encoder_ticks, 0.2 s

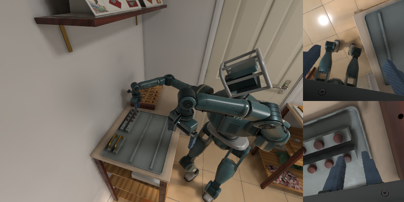R joints 95 92 -94 81 -91 91 -130, 349 -620 80, 0 0 -100, -88 -48 0, 29. L joints 138 -10 -127 46 -28 99 -136, 480 -34 359, 0 0 -100, 0 -100 0, 110. Torso joints 359. Base. Camera 814 199 854, -48 -63 -60, -79 61 -1
3128,3095,977,2964,1018,3081,567,29,3622,1940,606,2569,1733,3174,497,110,359,0,0,2048

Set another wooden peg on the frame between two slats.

3113,2994,986,2893,1025,3076,551,29,3621,1940,605,2569,1733,3174,497,110,359,0,0,2048
